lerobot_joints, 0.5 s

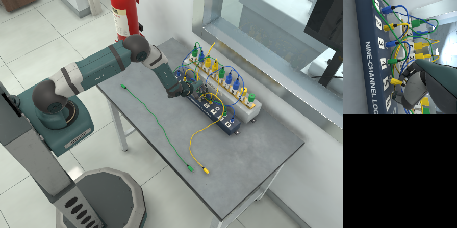R joints 14 73 88 -37 -45, 703 -168 874, 32 -51 -80, 92 36 14, 3, tips 18 34 106, 18 58 108, 7 45 64. Torso joints 805. Base. Camera -70 -766 2125, 38 42 -82, 73 -68 -1
{"j1.pos": 13.5, "j2.pos": 72.6, "j3.pos": 87.8, "j4.pos": -36.7, "j5.pos": -45.0, "grip.pos": 3, "thumb_x.pos": 18.0, "thumb_y.pos": 33.5, "thumb_z.pos": 106.4, "index_x.pos": 18.3, "index_y.pos": 58.0, "index_z.pos": 107.6, "middle_x.pos": 6.6, "middle_y.pos": 45.0, "middle_z.pos": 63.8, "t1.pos": 805.1, "forward.pos": 0.0, "left.pos": 0.0, "turn_left.pos": 0.0}

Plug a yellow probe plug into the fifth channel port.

{"j1.pos": 13.7, "j2.pos": 74.2, "j3.pos": 83.2, "j4.pos": -33.8, "j5.pos": -45.1, "grip.pos": 0, "thumb_x.pos": 18.4, "thumb_y.pos": 36.9, "thumb_z.pos": 105.0, "index_x.pos": 18.8, "index_y.pos": 53.9, "index_z.pos": 105.8, "middle_x.pos": 6.6, "middle_y.pos": 44.0, "middle_z.pos": 64.8, "t1.pos": 805.1, "forward.pos": 0.0, "left.pos": 0.0, "turn_left.pos": 0.0}
